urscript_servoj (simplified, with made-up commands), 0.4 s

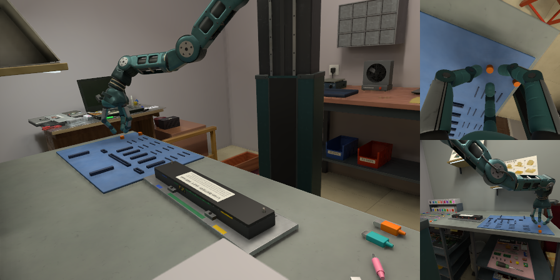R joints 69 38 50 33 -64 123, 325 -490 896, 0 0 -100, -94 34 0, 33, tips 0 -24 152, 22 12 152, -21 12 153. Torso joints 782. Base. Camera 943 507 1161, -72 -63 -29, -64 77 -8
servoj([1.2043, 0.6668, 0.8738, 0.5709, -1.1115, 2.1412])
rq_move(199)
set_thumb([0.000, -0.024, 0.152])
set_index([0.022, 0.012, 0.152])
set_middle([-0.021, 0.012, 0.153])
set_torso([0.782])
set_base([0.000, 0.000, 0.0000])

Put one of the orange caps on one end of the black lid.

servoj([1.2006, 0.6689, 0.8691, 0.5707, -1.1076, 2.1422])
rq_move(198)
set_thumb([0.000, -0.025, 0.152])
set_index([0.022, 0.013, 0.152])
set_middle([-0.021, 0.013, 0.153])
set_base([0.000, 0.000, 0.0001])
